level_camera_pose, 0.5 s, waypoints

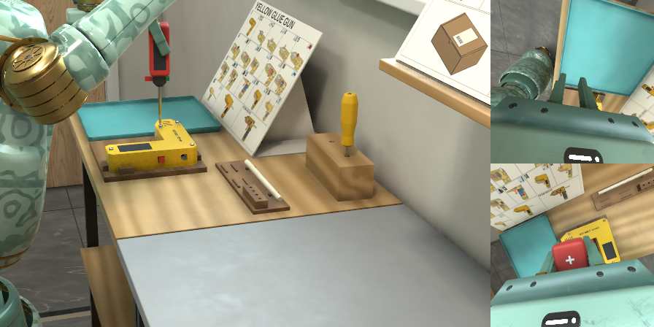R -164 383 1652, 39 92 7, 15 1 -99, 42. L -336 456 1795, 0 100 0, 96 0 29, 25. Base. Camera 616, 1 36 93, 100 -2 0
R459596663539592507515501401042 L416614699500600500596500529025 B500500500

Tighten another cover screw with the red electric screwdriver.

R459597663539592507515501401032
